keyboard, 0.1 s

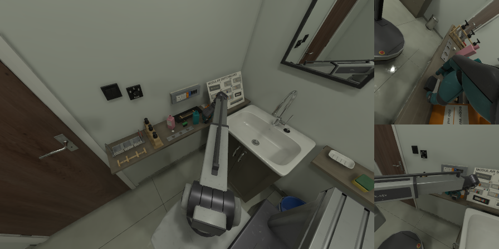R 165 740 758, -6 99 10, -85 0 -53, 30, tips 15 14 122, 15 81 123, 7 36 87, -8 31 78, -18 32 70. Base. Camera 770, 0 72 69, 100 0 0

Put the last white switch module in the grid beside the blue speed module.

> a1 f4 x1
